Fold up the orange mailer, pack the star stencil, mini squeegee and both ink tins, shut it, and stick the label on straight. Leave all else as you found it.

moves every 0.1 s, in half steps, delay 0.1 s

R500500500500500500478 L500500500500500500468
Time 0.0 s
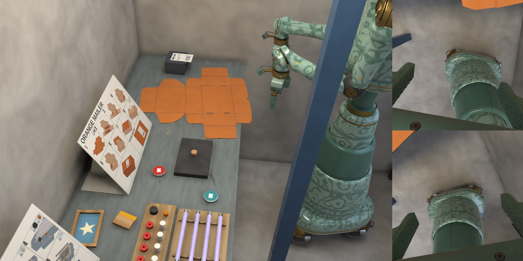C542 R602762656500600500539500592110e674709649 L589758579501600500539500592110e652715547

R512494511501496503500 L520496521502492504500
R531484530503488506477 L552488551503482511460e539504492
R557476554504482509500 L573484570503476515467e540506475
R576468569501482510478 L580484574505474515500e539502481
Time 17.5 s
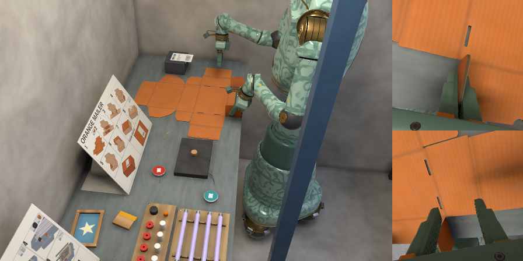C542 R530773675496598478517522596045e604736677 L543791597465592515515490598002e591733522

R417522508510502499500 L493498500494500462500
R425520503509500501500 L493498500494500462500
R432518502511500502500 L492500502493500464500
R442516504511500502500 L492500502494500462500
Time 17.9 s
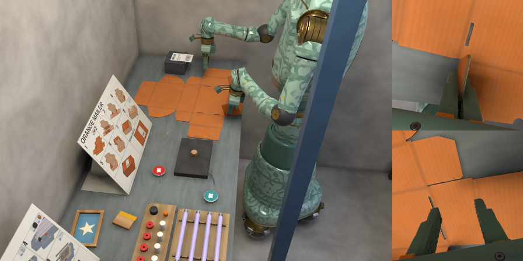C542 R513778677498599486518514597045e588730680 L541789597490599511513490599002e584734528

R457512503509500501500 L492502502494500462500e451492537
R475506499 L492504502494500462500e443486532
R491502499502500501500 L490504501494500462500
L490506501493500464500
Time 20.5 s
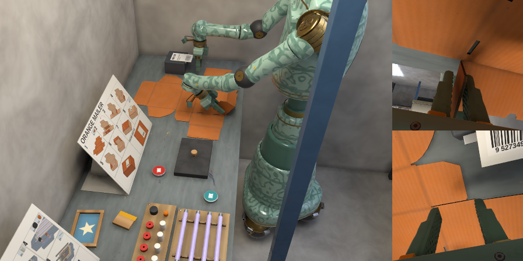C542 R505780678498600491518509598045e579724681 L535788598570571498507496600029e550716565

hold
L495492501
L481480501501500503500
L462470501503500511500
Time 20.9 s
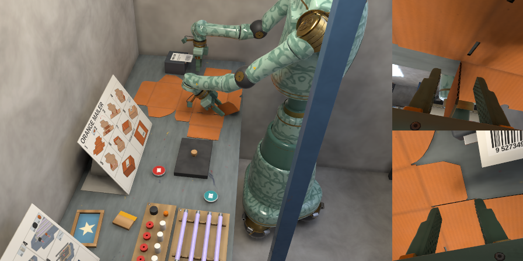C542 R505780678498600491518509598045e579724681 L533787599569572498507497600045e550716564

R500500500 L445462499506502526500
L433466496507502536500
L425478489506502538500
L420490486506504538500
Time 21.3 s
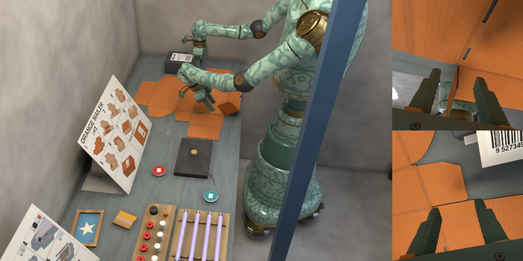C542 R505780678498600491518509598045e579724681 L519780598550587501509494599045e548716556

L418500483506504538500
L417504480508502539500
L417504480508502539500
L425504482508502539500
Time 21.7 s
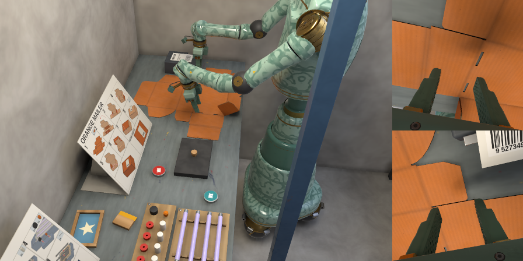C542 R505780678498600491518509598045e579724681 L500780594523597505513492599045e546714551

L440504488508502539500
L463502492505502531500
L486500496503502515500
hold
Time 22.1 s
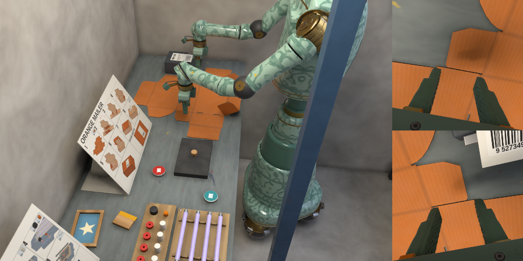C542 R505780678498600491518509598045e579724681 L491780592502600508516491598045e548716546

hold
hold
R497530498 L497532501
R490560497500498500500 L492562502
R486570496 L489570503
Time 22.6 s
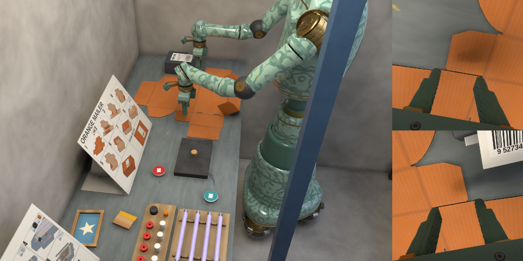C542 R505783678498600491518509598045e578724681 L491783592502600509516491598045e548716547

R488564497500498500500 L489564503499502502500
R494538494 L495540504
R498512492 L500514507
R498506487 L501506510
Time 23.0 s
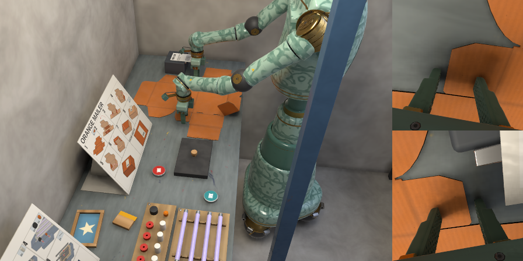C542 R503795677499600492517508598045e572719680 L489796593502600508517492598045e546714556

R497506485 L503506515
R498504480497498501500 L502504520
R498502480 L504502521
R498498487 L503498515
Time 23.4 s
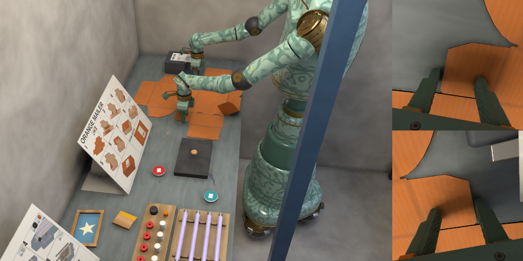C542 R502795675499600493516508598046e572719679 L489796594501600507517493598046e546714558

R499490490 L502490513505500499500
R498480487495500501500 L504480514507500500500
R499476486 L504476514507500500500
R498474483495500501500 L503472518
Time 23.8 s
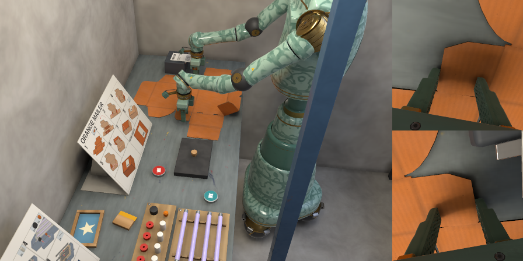C542 R502793675499600492516508598047e573720679 L489794595501600507517493598047e547714556

R498474480493500500500 L504472521507500500500
R497474477 L505474524
R497478477493498500500 L505478524508502498500
R498490480 L505488519
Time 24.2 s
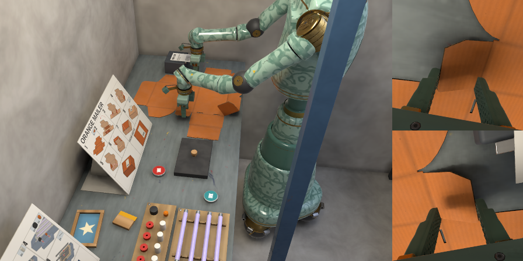C542 R502787673499600491516509598047e574721678 L489788597501600509517491598047e547715554

R499500486
R500502488495500501500 L504502514
hold
hold
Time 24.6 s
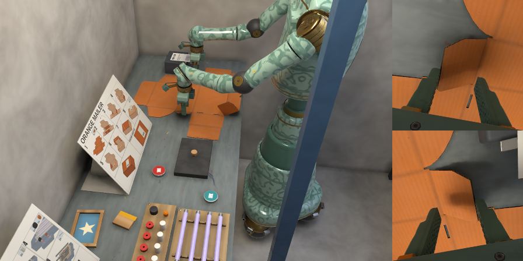C542 R502785672498600490516510598047e574721678 L490786598502600510517490598047e547715553

R502504501493500500500 L502502501507500500500
R502508513490500501500 L500506488508500498500
R504520521490500501500 L499520478510500499500
R505530524492500502500 L496530475510500499500
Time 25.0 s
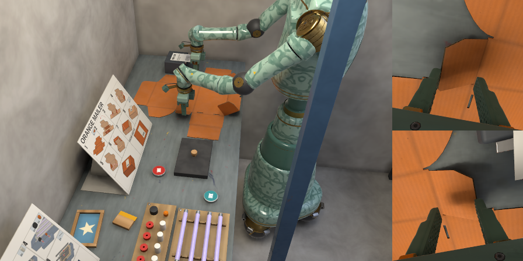C542 R502786674498599486516514598045e575722680 L489787596503599513517486598045e548716551

R502536513495500501500 L498536487
R499534502 L500534500
R499520490 L502520513
R499502481 L503502518
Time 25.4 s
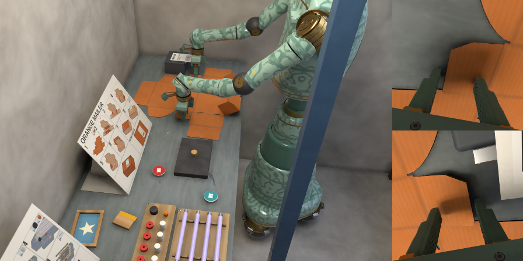C542 R502793676497599483516517597045e573720681 L489794594503599517517483597045e547715553

R498482480497500501500 L503482518504500500500
R497466477492500502500 L504466521510500499500
R496462470487500502500 L505462528513500498500
R497466466485498503500 L506464534515500497500
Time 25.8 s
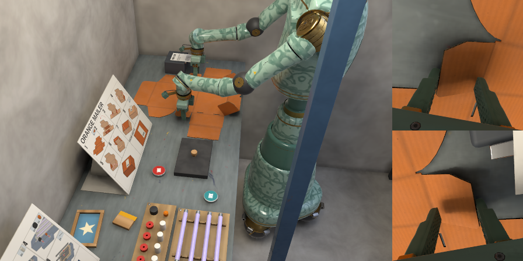C542 R502789672496598480516520597047e575721679 L490790597503598520517480596046e548716552

R495474460483498502500 L508472539515500497500
R494480458485500503500 L508480542514500496500
R494484455487500502500 L509486544513502498500
R494486455488500500500 L508486546513502498500
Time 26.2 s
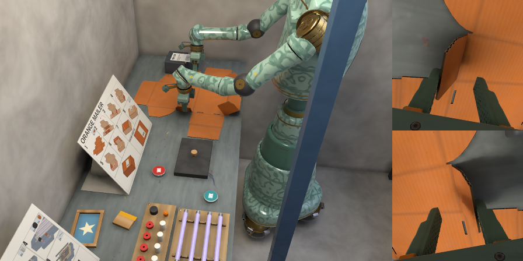C542 R500784665495596471515530594045e575722677 L491784605505596529516471594045e548716552

R494484458483500502500 L508484542515500497500
R494482462480500502500 L506484538518500497500
R493496459487500502500 L507496541513500498500
R494514455 L509512544
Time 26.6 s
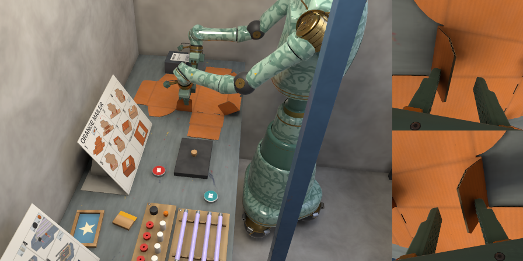C542 R499780656494591460515541590045e574722674 L492781614507592539516460590045e549717555

R496530463 L507528536
R497538473 L503540527
R498542487 L503542515
R500538496 L501538505
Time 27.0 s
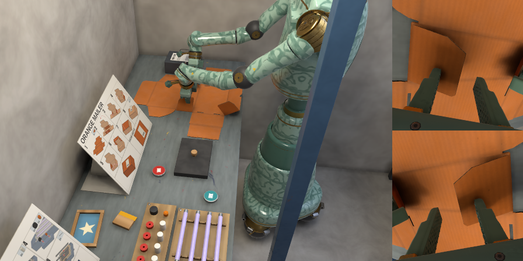C542 R498786648494591458514542589045e572720671 L494787622508591541516458589044e548715563

R500522500 L501524498
hold
hold
R501484505505500499500 L500484493496500500500
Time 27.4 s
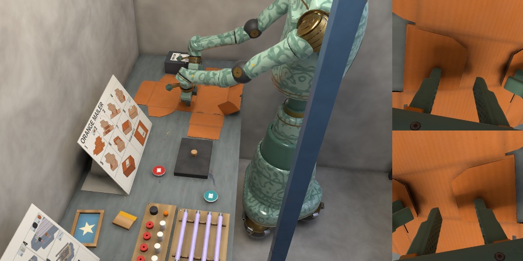C542 R498791647493591458514542589044e570718671 L494791623507591542516458589044e547712567

R503462515510500499500 L498462483490500501500
R506446538510500499500 L494446462489500503500
R512442560510500499500 L494442439490500501500e500510433
R520444574511500497500 L497442425488500500500
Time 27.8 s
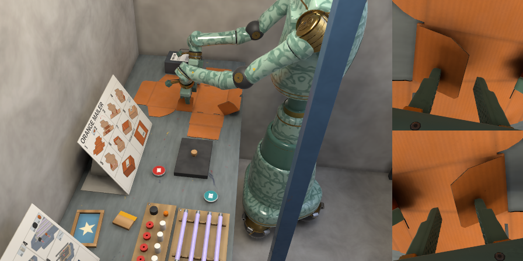C542 R498783651494593463515537592045e573721672 L493784618506593536516463592045e549716560

R528448576511500497500 L505448420488500500500
R543460573513500498500 L519460419488500500500
R558474568513500498500e546526529 L534474418488500500500
R569496565512500495500 L545498418488500500500
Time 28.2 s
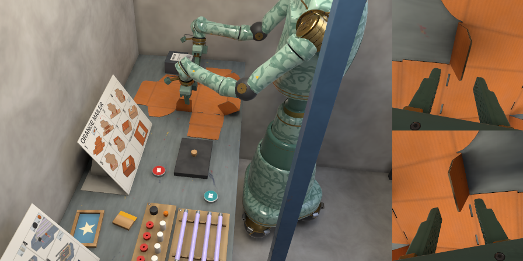C542 R506772669495596473515528595045e583727678 L495773599505596527516472595045e552719540

R572516563512500495500 L551516419488500500500
R572526563511498497500 L553526420488502500500
R573526561511498497500 L552526422488502500500
R566524557513500498500 L547524426487500502500
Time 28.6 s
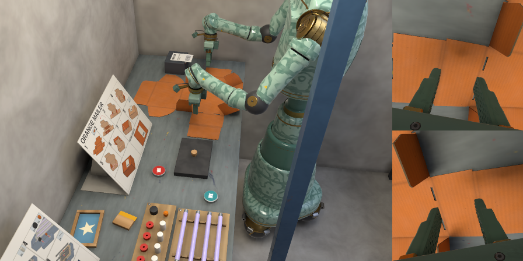C542 R520775680496598480515521597045e593732683 L504775584503598520517480596045e559721528

R559522550513500498500 L543522433487500502500
R548518541511500497500 L535518447488500500500
R538514531511500497500 L526512459490500501500
R521508519 L516508477494500499500
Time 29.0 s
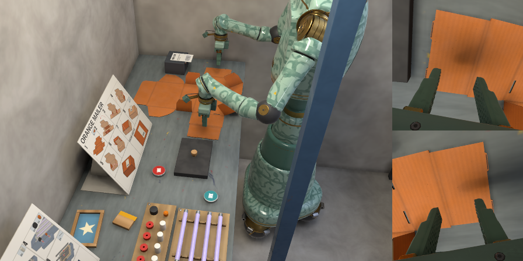C542 R533779691498599488516512598045e606735688 L513780569502599511517489598045e567722516

hold
hold
R500500500
hold
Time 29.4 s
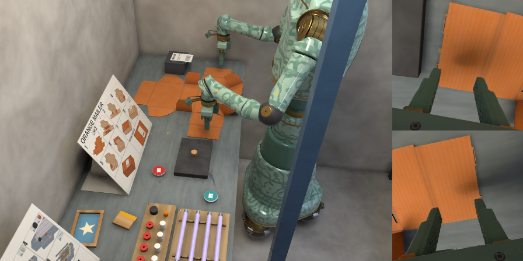C542 R536780694498600491516509598045e608735689 L515781566502600509517491598045e568721514

hold
hold
R502500501
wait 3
R496520507 L493520496
R489544515 L483542493
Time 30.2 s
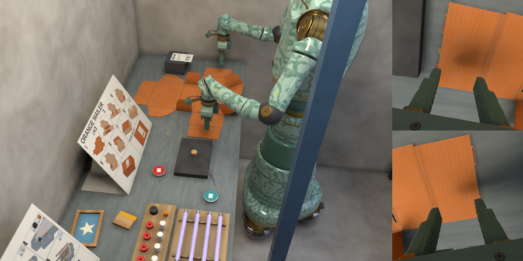C542 R536780694499600491516509598045e608735689 L515781566502600508517491598045e568721514

R485556519 L479554492
R485556519500502500500 L480554491
R488544514 L483544493
R492528509 L489528496
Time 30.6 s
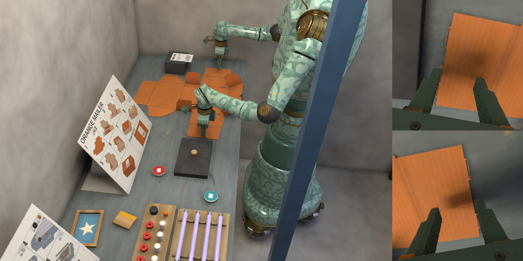C542 R533792697499600491516509598045e605734691 L511792564503600508517491598045e567723519

R495514501 L496514500499498502500
R499504495 L500504504
R497504489 L501504510
R497504485 L503504515
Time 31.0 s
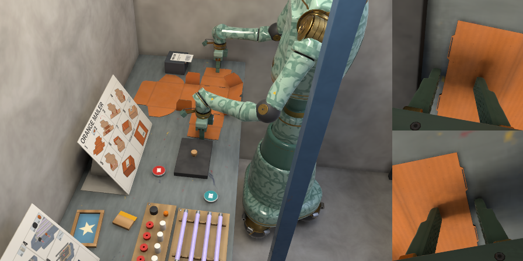C542 R532795698499600492517508598046e604733691 L510796564502600507516492598045e567724521

R497502482 L502502520
R498500483 L502500520
R498494487 L502492513
R498482487 L502482513
